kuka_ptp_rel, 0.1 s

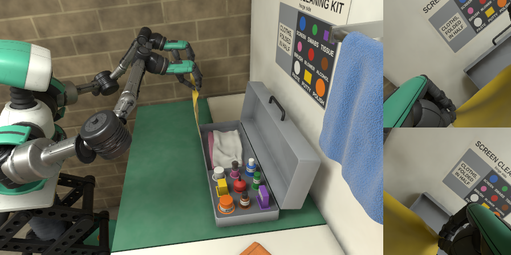R joints 119 23 -84 91 -134 83 -108, 651 -13 298, 41 -4 -91, 91 -6 42, 0, tips 17 37 124, 22 51 125, 8 48 125, -13 47 121, -27 49 109. L joints 84 37 -33 92 50 -75 17, 686 191 303, 41 -11 -91, -87 25 -42, 0, tips 16 -36 123, 22 -48 125, 4 -44 124, -12 -47 122, -28 -49 110. Torso joints 166. Base. Camera 432 -885 707, 17 82 -55, 96 -27 -10

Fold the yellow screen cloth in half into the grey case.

R: PTP_REL {A1 0.07, A2 1.39, A3 0.24, A4 -0.11, A5 0.41, A6 -0.84, A7 -1.26}
L: PTP_REL {A1 0.86, A2 -1.62, A3 -0.75, A4 -1.19, A5 -1.11, A6 0.30, A7 0.45}
